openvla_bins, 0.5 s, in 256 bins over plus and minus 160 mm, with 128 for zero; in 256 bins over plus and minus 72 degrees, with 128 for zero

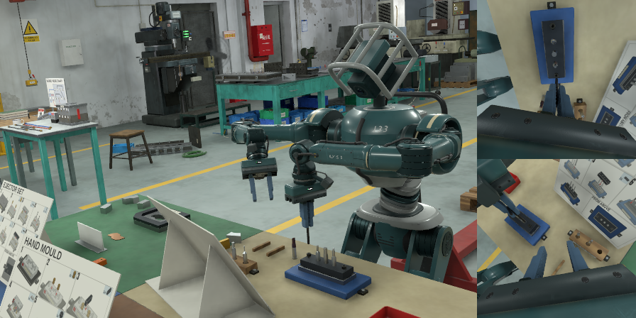R 76 117 1634, 11 90 -42, -99 10 -3, 40. L 198 182 1506, 9 97 22, -89 18 -41, 5. Base. Camera 703, -9 -97 -23

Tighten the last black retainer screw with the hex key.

128 128 128 128 128 128 94 128 133 130 126 111 124 0 128 128 128
